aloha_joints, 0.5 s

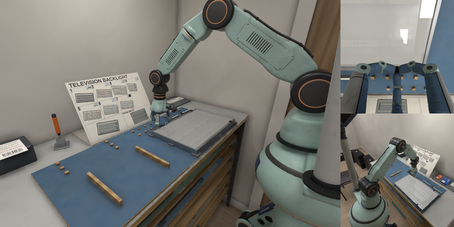R joints -7 42 90 -1 40 -52, 536 66 40, 1 0 -100, 51 86 0, 10, tips 0 -13 132, 11 7 133, -12 6 133. Torso joints 287. Base. Camera -8 674 440, 57 -73 -37, -78 -62 1
[-0.119, 0.737, 1.579, -0.023, 0.697, -0.905, 0.07, 0.000, -0.013, 0.132, 0.011, 0.007, 0.133, -0.012, 0.006, 0.133, 0.287, 0.000, 0.000, 0.000]

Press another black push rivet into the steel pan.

[-0.120, 0.777, 1.564, -0.024, 0.675, -0.904, 0.00, 0.000, -0.004, 0.126, -0.002, -0.002, 0.122, 0.003, -0.001, 0.122, 0.287, 0.000, 0.000, 0.000]
